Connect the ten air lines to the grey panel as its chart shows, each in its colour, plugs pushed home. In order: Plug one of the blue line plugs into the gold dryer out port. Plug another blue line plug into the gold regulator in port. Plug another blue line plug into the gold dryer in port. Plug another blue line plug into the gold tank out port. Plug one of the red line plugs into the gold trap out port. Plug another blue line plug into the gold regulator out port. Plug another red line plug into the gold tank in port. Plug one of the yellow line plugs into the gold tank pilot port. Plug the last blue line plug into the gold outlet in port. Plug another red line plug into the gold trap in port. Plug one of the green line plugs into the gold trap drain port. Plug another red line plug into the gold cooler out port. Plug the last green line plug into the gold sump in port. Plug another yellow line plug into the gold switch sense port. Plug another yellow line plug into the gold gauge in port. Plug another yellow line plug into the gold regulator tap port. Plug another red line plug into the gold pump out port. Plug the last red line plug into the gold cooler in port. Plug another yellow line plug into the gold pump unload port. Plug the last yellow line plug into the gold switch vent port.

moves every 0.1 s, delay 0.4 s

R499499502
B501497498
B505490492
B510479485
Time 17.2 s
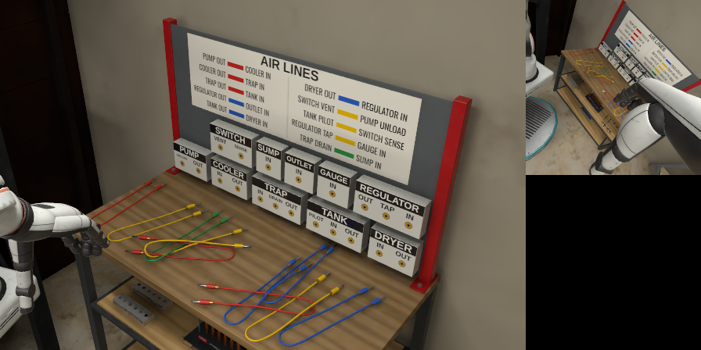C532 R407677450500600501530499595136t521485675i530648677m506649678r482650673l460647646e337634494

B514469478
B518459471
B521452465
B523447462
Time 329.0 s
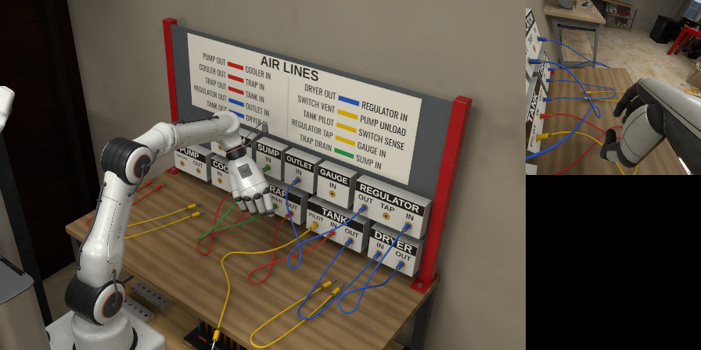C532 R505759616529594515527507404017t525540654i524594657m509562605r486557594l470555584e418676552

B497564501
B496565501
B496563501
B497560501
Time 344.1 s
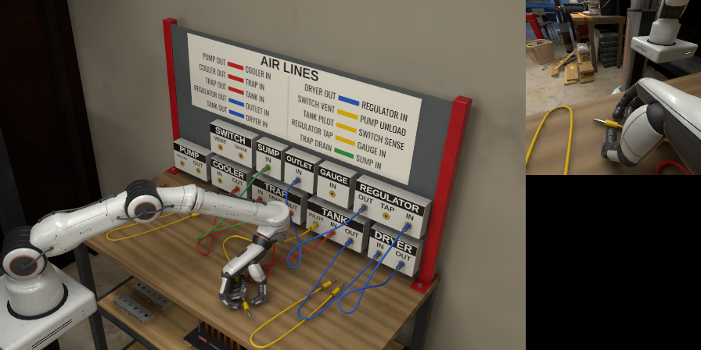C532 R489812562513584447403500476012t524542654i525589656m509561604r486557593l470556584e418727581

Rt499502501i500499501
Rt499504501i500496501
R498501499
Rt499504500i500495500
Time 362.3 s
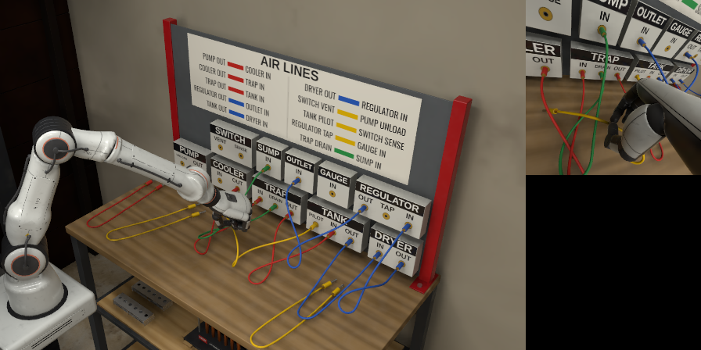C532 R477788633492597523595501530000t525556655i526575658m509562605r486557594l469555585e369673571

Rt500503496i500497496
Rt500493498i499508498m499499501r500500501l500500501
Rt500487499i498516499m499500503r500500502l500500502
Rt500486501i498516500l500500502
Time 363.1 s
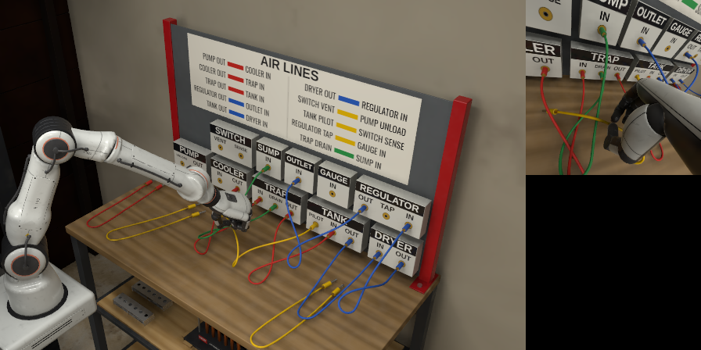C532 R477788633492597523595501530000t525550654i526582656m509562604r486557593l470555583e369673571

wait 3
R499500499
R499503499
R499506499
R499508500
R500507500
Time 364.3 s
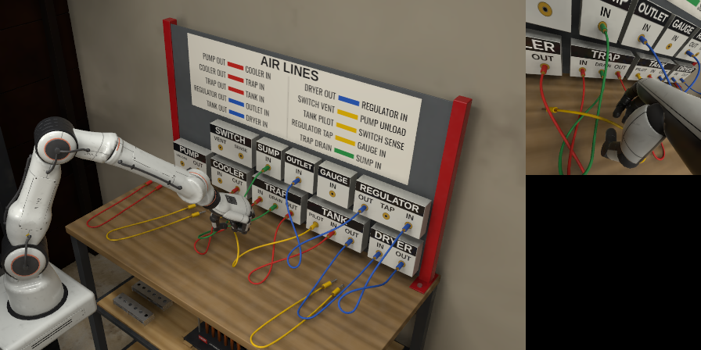C532 R476791633492597523595501530014t524542654i525592656m509562606r486557593l470555584e370673571

Rt500507500i500495500
R499499499
Ri500495500
Ri501495500
Rt500501500i501495500
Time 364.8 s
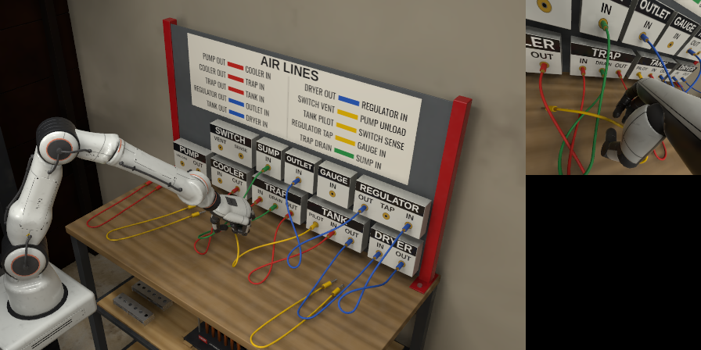C532 R477792633492597523595501530012t525543654i525591656m509562606r486557593l470555584e371674572

Rt500502500i501495500
Rt500503500i500495500
Rt500504500i500495500
Rt500504500i500495500
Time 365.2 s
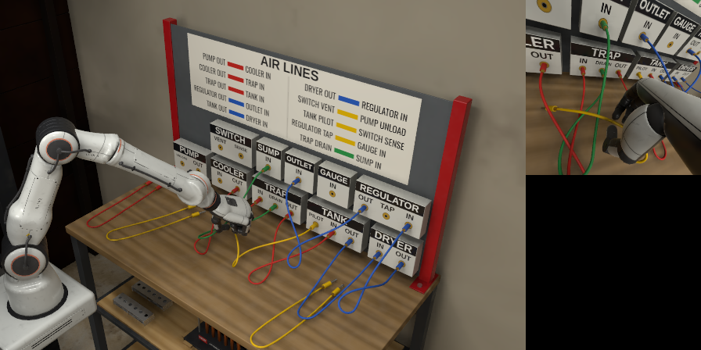C532 R477792633492597523595501530003t525549654i525585657m509562606r486557593l470555584e371674571

Rt500504500i501495500
Rt500504500i501495500
Rt500505500i501494499
Rt500503498i500496498
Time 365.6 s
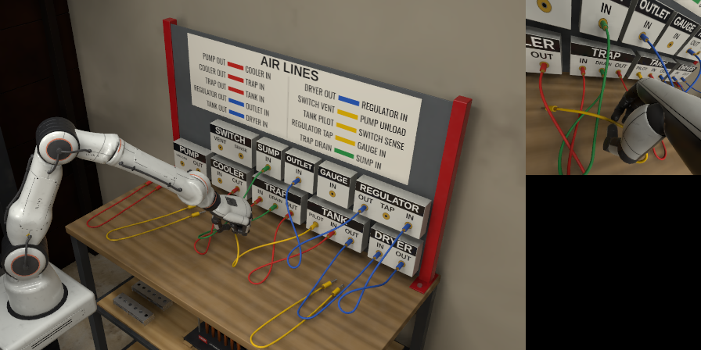C532 R477792633492597523595501530000t525552655i526580657m509562606r486557593l470555584e371674571

Rt500507496i501492495m500500497r500500497l500500498
Rt501511494i502489493m500499495r500500496l501500496
Ri502489494r500500496l501501496
Rm500500495r499500496l501501496
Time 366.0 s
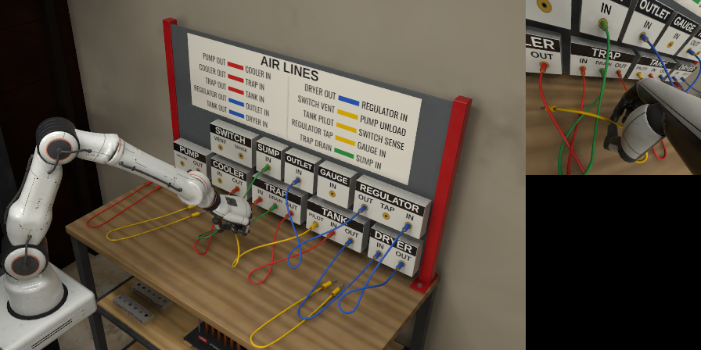C532 R477792633492597523595501530000t525553656i527577659m509562606r486557593l470555584e371674571

Rm500500495r499500496l501501496
Rr500501496
Rm500500496r500501496l500501497
R499498500m500500496r500501496l500501497
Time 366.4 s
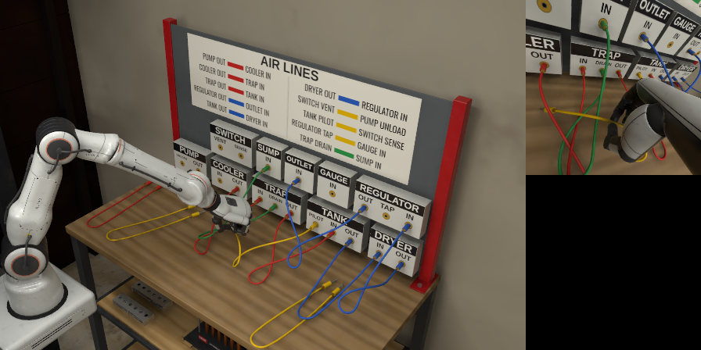C532 R477792633492597523595501530000t525554655i526576657m509561601r486557590l470556581e371674571

R499494499m500500496r500501496l500501497
R500489497m500501496l500501497
R501483495r499502498l500501498
R501478494m500502498r499502498
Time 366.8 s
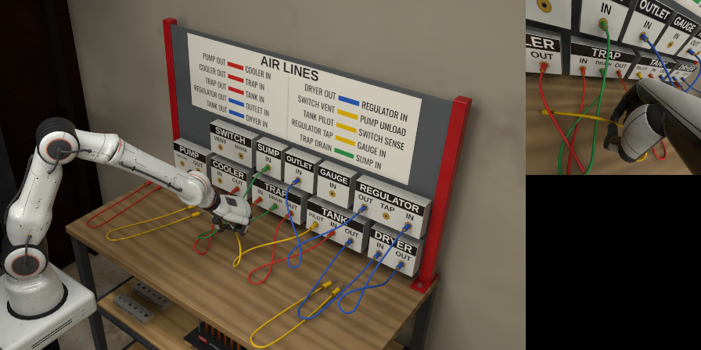C532 R477792633492597523595501530000t525554655i526576657m509561596r486558585l470557577e371674571

R501475494m500502498l500501499
R501473494r500502499
R501472495
R501471495
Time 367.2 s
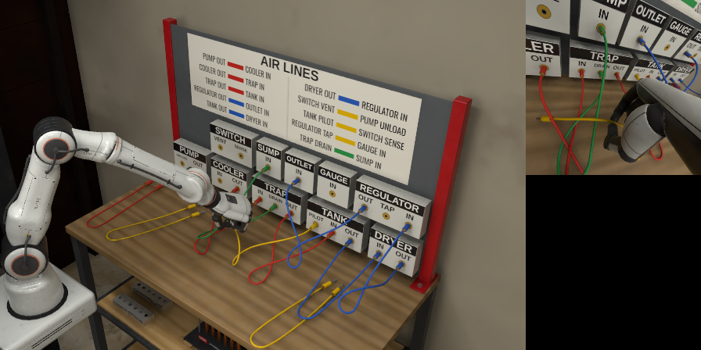C532 R477789632492597523595501530000t525554655i526576657m509562591r486559581l469558573e369673570

R501470495
R502468494
R502468491
R503467487
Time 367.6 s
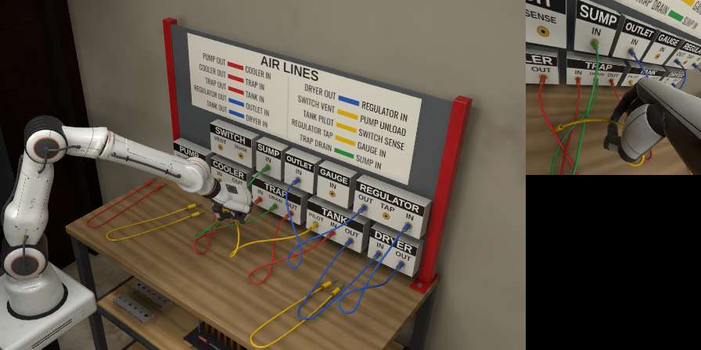C532 R478778630492597523595500530000t525554655i526576657m509564589r486561580l469560572e364671568

R502467482500499501500
R501468477500498501500
R498472472500497500500
R493476469500496500500
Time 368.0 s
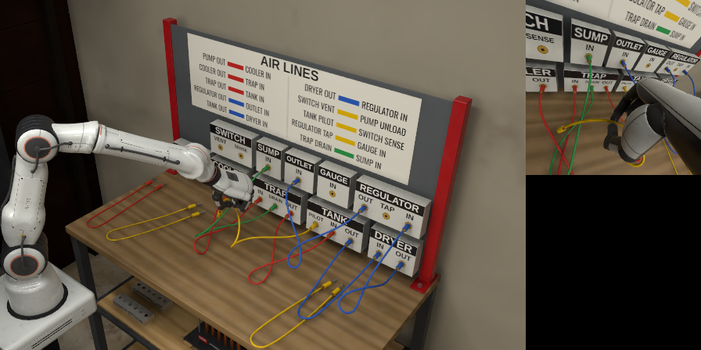C532 R479763627492597523595500530000t525554655i526576657m509564589r486561579l469560572e360669566

R483480470500494500500
R473486474500493501500
R465495480500493501500
R459502487500492501500
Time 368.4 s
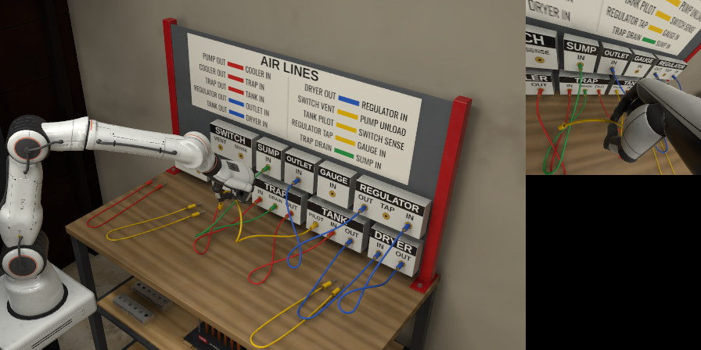C532 R479750617492597523595500532000t525554655i526576657m509564589r486561579l469560572e356668563

R456509493499491501500
R455514496499491501500
R457521500500491502500
R461526502500490502500
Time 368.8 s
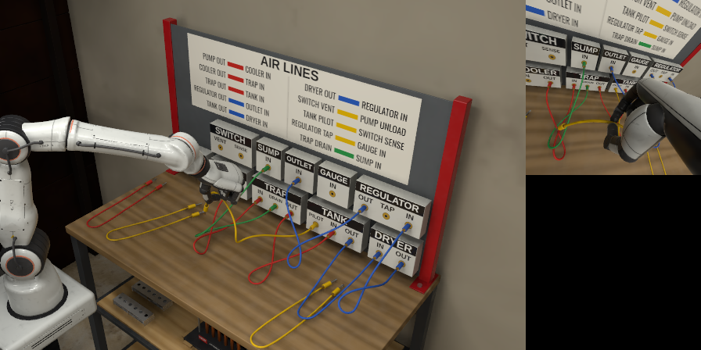C532 R471744607491597523592500539000t525554655i526576657m509564589r486561579l469560572e345666560

R467531502500490501500
R472536502500491501500
R482540501500492502500
R491543499500493502500
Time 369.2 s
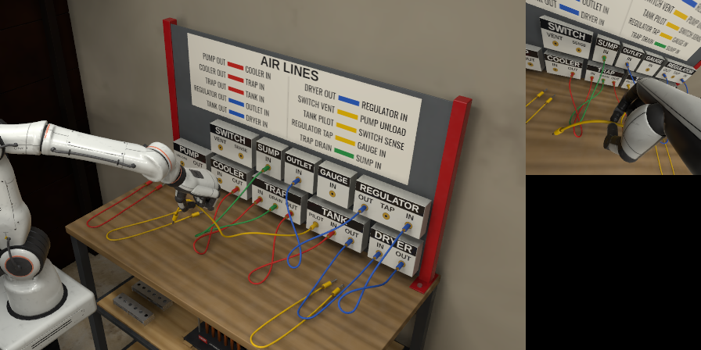C532 R450750604488597521586499552000t525554655i526576657m509564589r486561579l469560572e332666558

R500543496500494501500
R505542494500495500500
R509539492500497500500
R511537490500498500500
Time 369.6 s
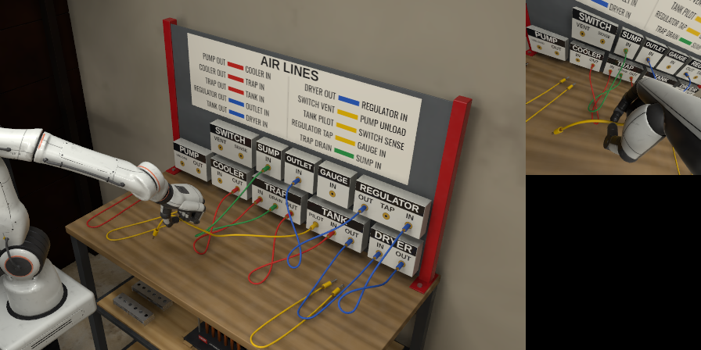C532 R438765604484597519578500563000t525554655i526576657m509564589r486561579l469560572e330666558

R512534488
R512531487500500499500
R512528487
R512526487
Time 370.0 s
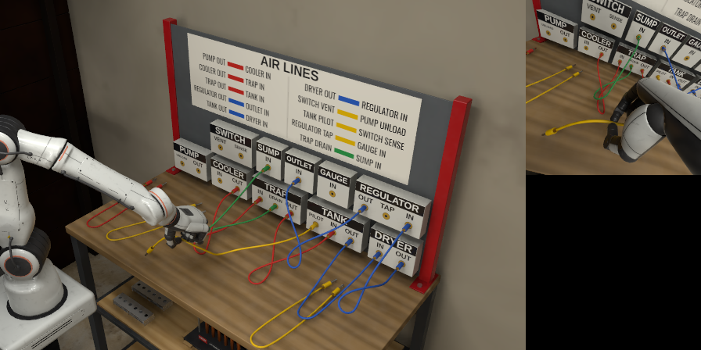C532 R439781603482597518573501569000t525554655i526576657m509564589r486561579l469560572e344666559

R512523487
R511521488
R511520488
R510518489
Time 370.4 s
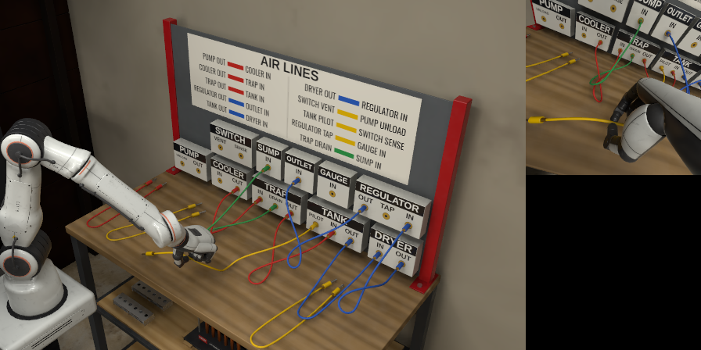C532 R445797597481597518571501570000t525554655i526576657m509564589r486561579l469560572e359669558

R508513491
R506509493
hold
hold
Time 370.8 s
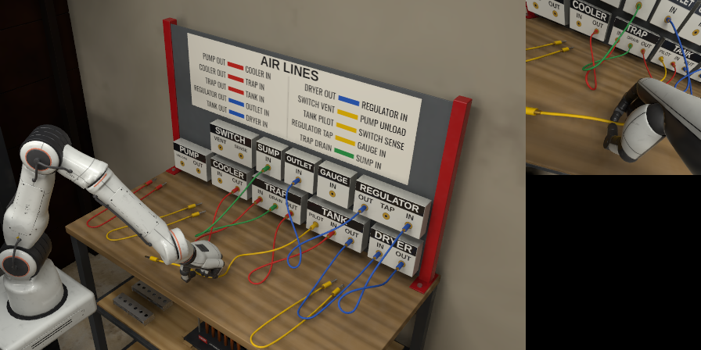C532 R450807591482597518571501570000t525554655i526576657m509564589r486561579l469560572e370672557

Rt500510496i502490495
hold
R500500500
hold
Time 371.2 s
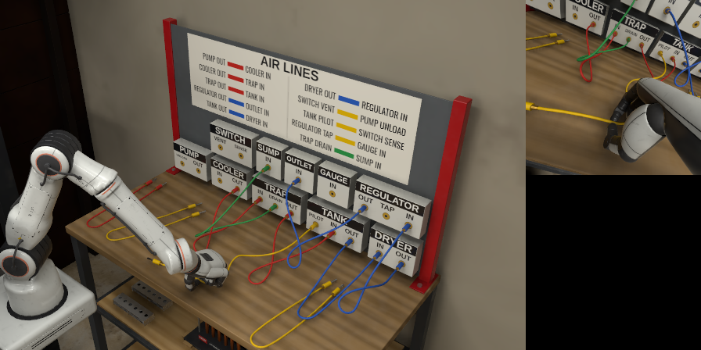C532 R453812588482597518572500570000t525554655i526576657m509564589r486561579l469560572e375675555

Rt500507496i501494496m500499502r500499501l501499501
R499498499t499495498i499506498m500498507r500497504l500500504
Rt499484500i498517499m500498513r500498508l501497509
Rt499480503i498521500m500499508r500497511l501497510
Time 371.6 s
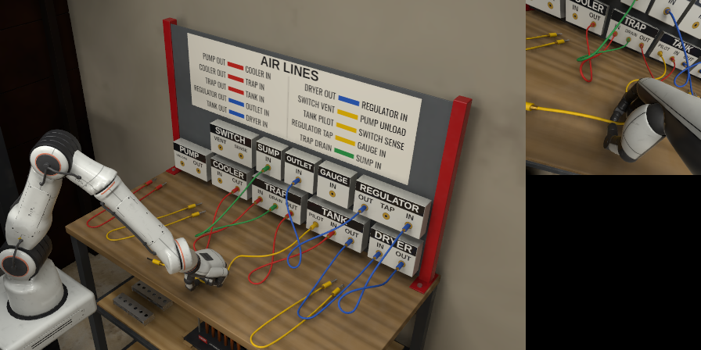C532 R453812589482597518572500570000t525554655i526576658m509564589r486561579l469560572e375674555

R500497500t499484503i498517500
R500493500t500493501i499507500m499500506r500499506l501499504
R499485500t500498498
R499477500t500500498
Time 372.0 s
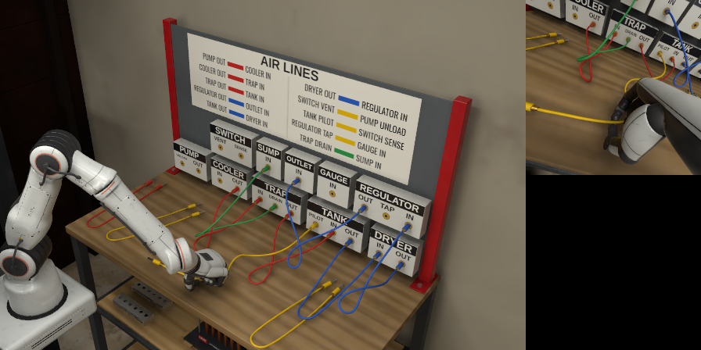C532 R453812588482597518572500570003t524549654i526583656m509562596r486559584l469558576e374674555

R499471500t500501499
R500470500
R500477500
hold
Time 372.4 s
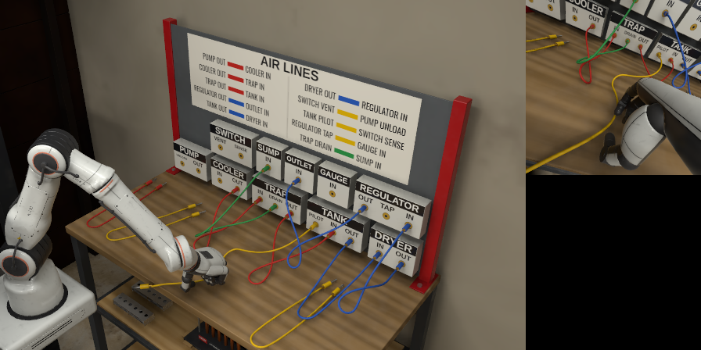C532 R453810588482597518572500570026t524533656i524599656m509561603r486557593l470556584e372673555

hold
hold
hold
hold
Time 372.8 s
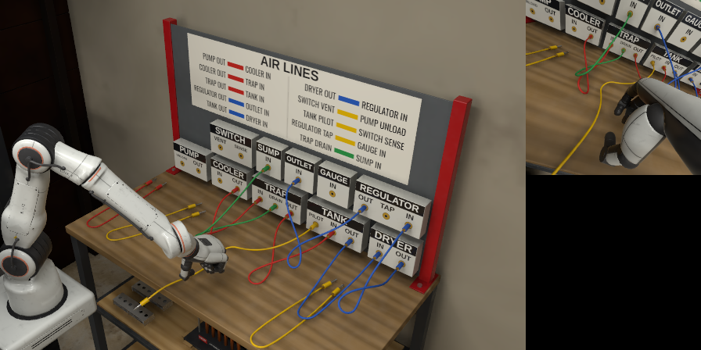C532 R453797588483597518572500570025t524534655i524599656m508562606r486557594l470556584e364670556

hold
hold
hold
hold
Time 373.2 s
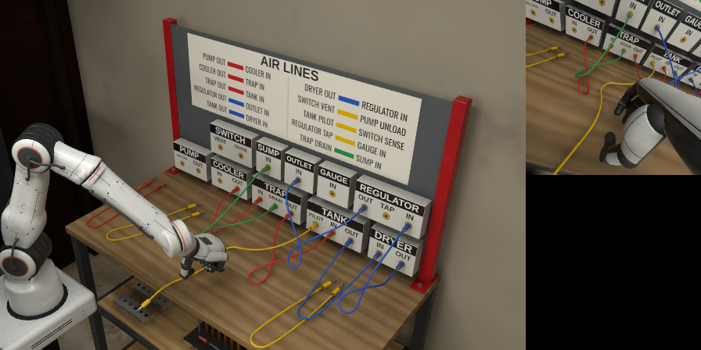C532 R453797588482597518572500570025t524534655i524599656m508562606r486557594l470556584e364670556

hold
hold
hold
hold
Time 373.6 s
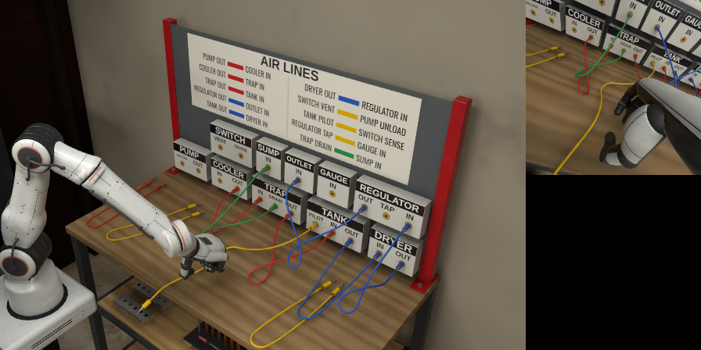C532 R453797588482597518572500570025t524534655i524599656m508562606r486557594l470556584e364670556

hold
hold
hold
R502501492496501500500t500505500i500495500
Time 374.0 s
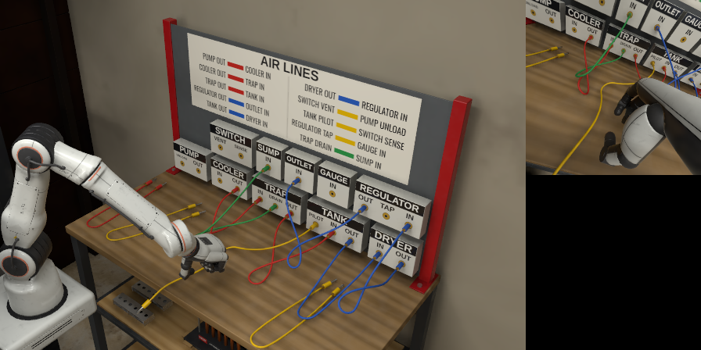C532 R453797588482597518572500570025t524534655i524599656m508562606r486557594l470556584e364670556

R506503482491502500500
R512507472486504499500t500501500i500499500
R518510464481505498500t500502499i500498499m500500498r500500499l500500499
R524509461480506495500t500499500i500498500m500501500r499500500l500500501
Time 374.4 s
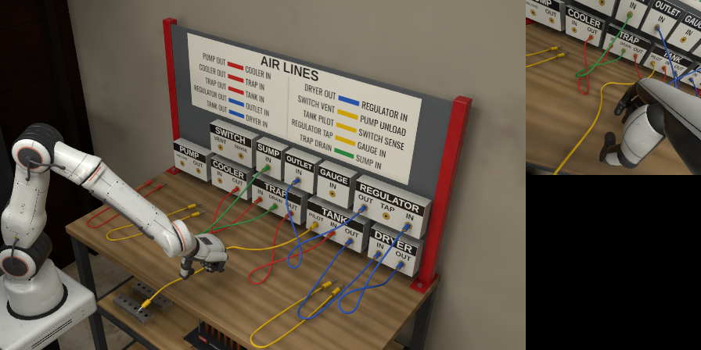C532 R453797588482597518572500570025t524534655i524599656m508562606r486557594l470556584e364670556

R529505461481506492500t500500499i500498499r499500500l501500500
R533499464482505489500t501504499i501495499m500500497r500500497l500500498
R536495467482504488500t500501500i500499500m500500501r501500500l501500500
R539490472484503486500t500504499i500496499m500500498r500500498l500500499
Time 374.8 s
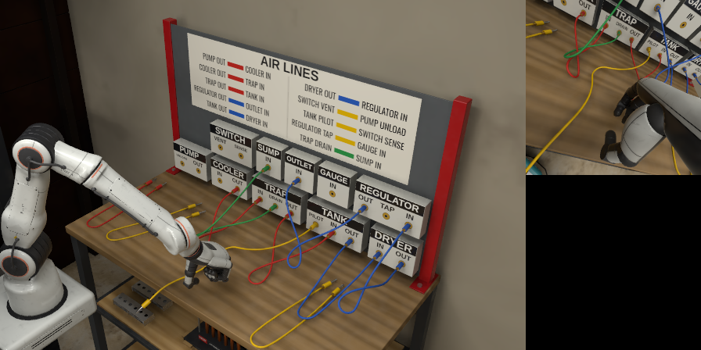C532 R458800576483599500575513564020t524538655i524596656m508562605r486557594l470556584e365671556

R541486477486501484500t500499501i500502501m500500502r500500502l500500501
R543480484488499482500l500500501
R543478491490498481500
R543475498493497481500
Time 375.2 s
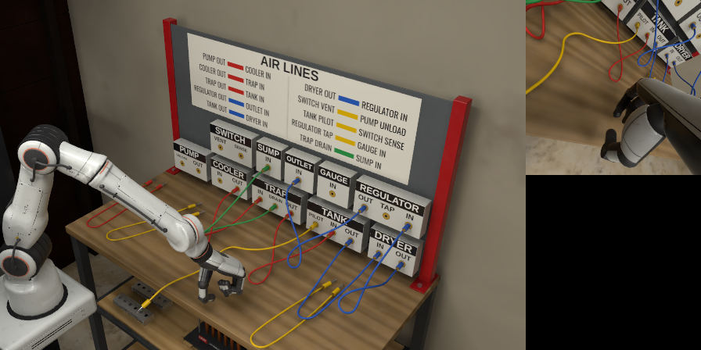C532 R473801558495597476582518554015t524541654i525592656m509562603r486557592l470556583e368672557

R539475503495495482500
R528480505497495486500
R518486508499495490500
R513489509500495492500
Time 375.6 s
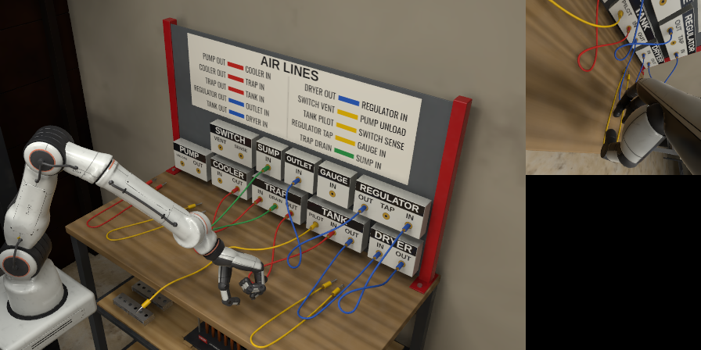C532 R493794550517590460586506551017t524540655i525594657m509562605r486557594l470555585e371673557

R511490509500495493500
R511490508500496494500
R515487512501495492500
R521480523502491489500
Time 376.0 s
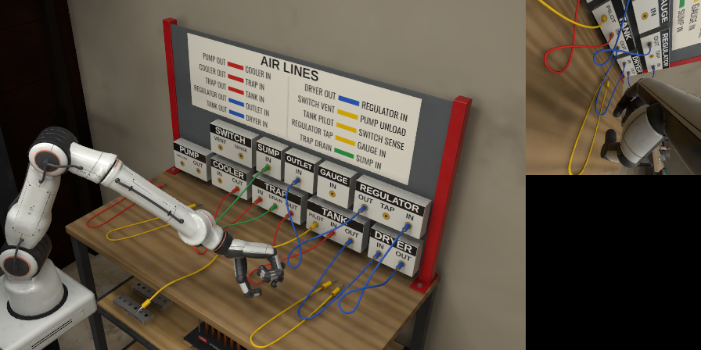C532 R507785552537583457583492556017t524540655i525594657m509562605r486557594l470555585e373674558

R522476533503486487500
R518478539504484488500
R512482542504483490500
R506484546505482492500
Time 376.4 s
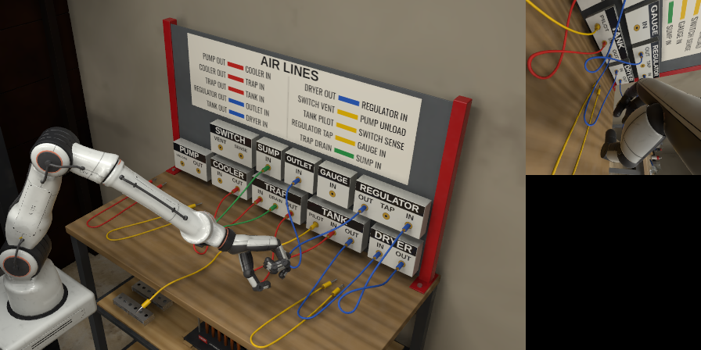C532 R514780556548578460577484561017t524540655i525594657m509562605r486557594l470555585e374674558

R499488547506481495500
R492493547506479497500
R486496546505479499500
R481500545505479502500
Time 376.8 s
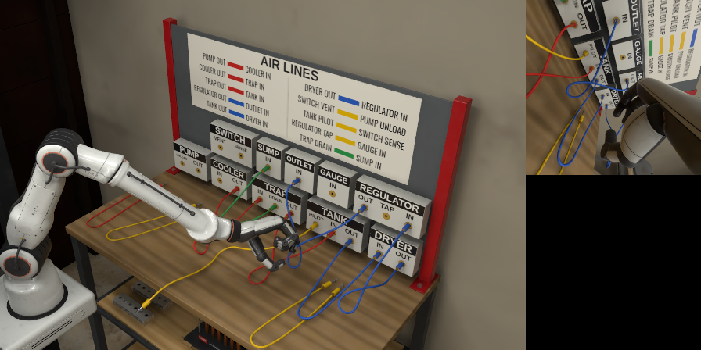C532 R523771574568570477558469575017t524540655i525594657m509562605r486557594l470555585e377675559

R476503542504478504500
R472507536503479506500
R468510531502480507500
R465512527501480509500
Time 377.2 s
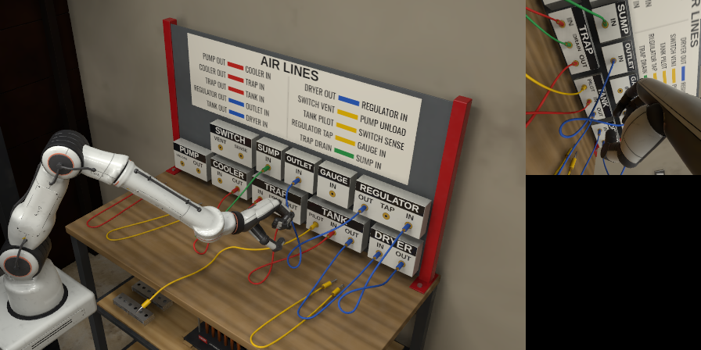C532 R521767596574567503532461586017t524540655i525594657m509562605r486557594l470555585e379677560

R463514522500481510500
R461516517498481512500
R459517512497482513500
R458518507495483513500
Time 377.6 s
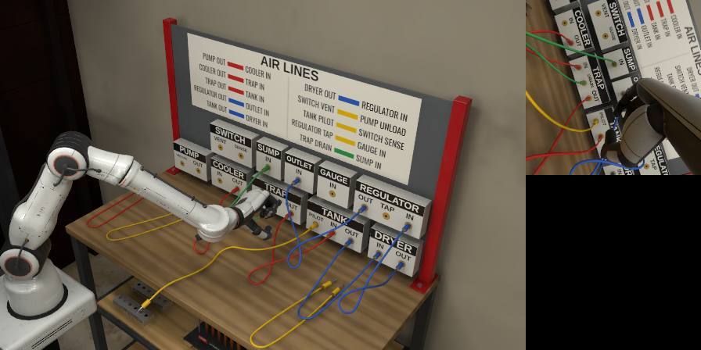C532 R509770614564572527508459591017t524540655i525594657m509562605r486557594l470555585e382678560

R458518502494484513500
R459518497493484514500
R460518492492485514500
R462517487491486514500
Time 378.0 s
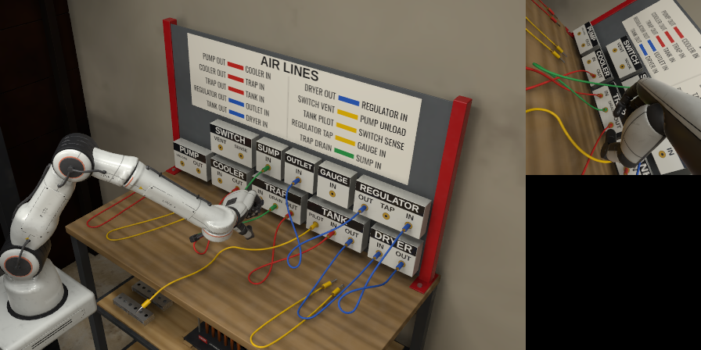C532 R491778622542582539489462592017t524540655i525594657m509562605r486557594l470555585e385680561

R463516483489487514500
R464515480488488514500
R466513477488488514500
R469512473487489514500
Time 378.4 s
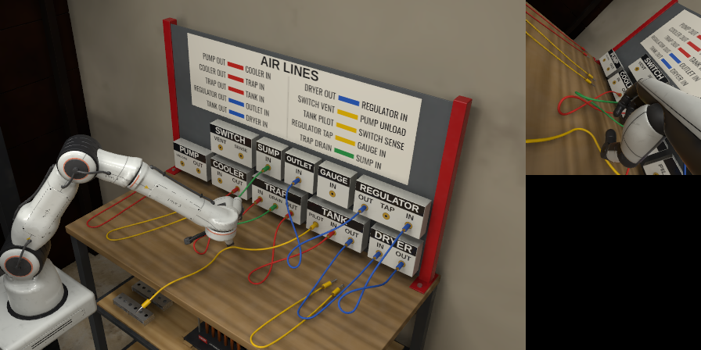C532 R471786621517591537474468591017t524540655i525594657m509562605r486557594l470555585e387681562

R471512470485489513500
R473510468484490512500
R475508467484491511500
R478508465483491511500
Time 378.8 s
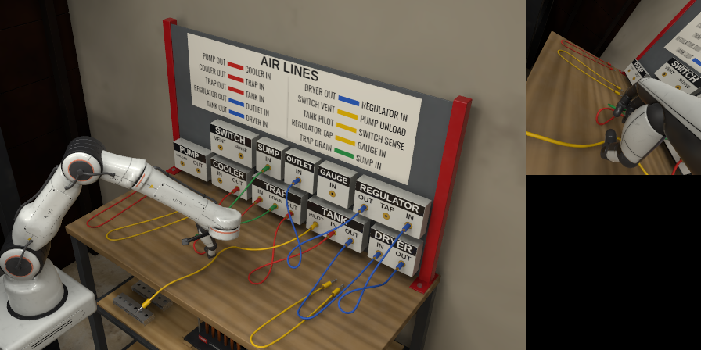C532 R456793614495597524464476590017t524540655i525594657m509562605r486557594l470555585e389683563

R482508468485492510500
R488510475488494507500
R493508484492496504500
R496504493
